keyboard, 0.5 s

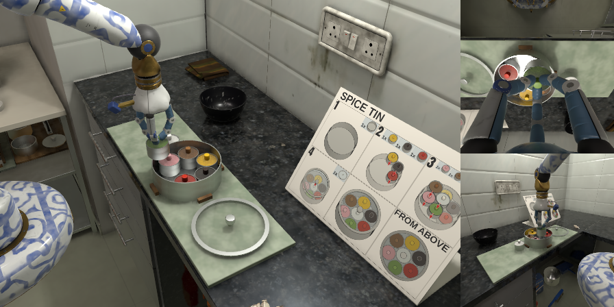R -185 613 868, 1 100 1, -2 -1 100, 8, tips 0 -11 146, 11 6 146, -11 6 146. Base. Camera 766, 0 61 79, 100 0 0

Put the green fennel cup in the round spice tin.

> d18 f9 s23 x8
